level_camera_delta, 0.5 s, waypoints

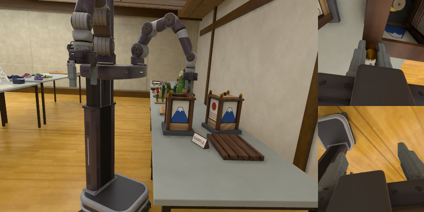R -291 94 772, 0 100 0, -45 0 -89, 94. L 211 178 1317, 0 100 0, -100 0 -5, 21. Base. Camera 443, 1 22 98, 100 -5 0

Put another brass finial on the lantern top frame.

R500500500 L500509500500500500479
